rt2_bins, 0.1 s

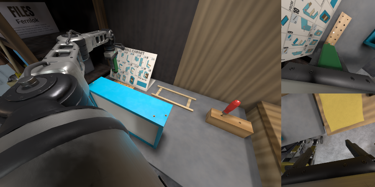R 359 -329 338, 0 -1 -100, 26 -97 1, 110. L 366 700 195, 3 3 -100, -80 -60 -4, 42. Base. Head 50 44. Camera 93 63 542, 46 55 -70, 77 -64 0

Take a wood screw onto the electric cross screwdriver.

0 128 128 128 128 128 128 1 128 128 129 128 128 128 182 128 128 128 128 128
